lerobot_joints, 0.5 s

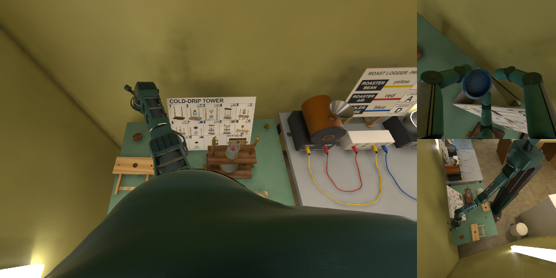R joints -9 42 51 23 -66 82, 705 95 940, 49 -25 -84, -3 -96 27, 49, tips 0 -37 152, 20 12 149, -33 19 152. Torso joints 769. Base. Camera 93 -16 1645, 46 -12 -88, -25 -97 0
{"j1.pos": -9.4, "j2.pos": 41.9, "j3.pos": 51.4, "j4.pos": 23.0, "j5.pos": -65.8, "j6.pos": 82.5, "grip.pos": 33, "thumb_x.pos": 0.0, "thumb_y.pos": -37.3, "thumb_z.pos": 152.4, "index_x.pos": 20.3, "index_y.pos": 11.7, "index_z.pos": 149.1, "middle_x.pos": -33.1, "middle_y.pos": 19.1, "middle_z.pos": 152.3, "t1.pos": 769.0, "forward.pos": 0.0, "left.pos": 0.0, "turn_left.pos": 0.0}

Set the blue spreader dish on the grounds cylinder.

{"j1.pos": -9.4, "j2.pos": 41.8, "j3.pos": 50.5, "j4.pos": 23.2, "j5.pos": -64.9, "j6.pos": 82.1, "grip.pos": 24, "thumb_x.pos": 0.0, "thumb_y.pos": -27.1, "thumb_z.pos": 150.0, "index_x.pos": 20.0, "index_y.pos": 11.7, "index_z.pos": 149.0, "middle_x.pos": -20.3, "middle_y.pos": 11.2, "middle_z.pos": 149.0, "t1.pos": 783.9, "forward.pos": 0.0, "left.pos": 0.0, "turn_left.pos": 0.0}
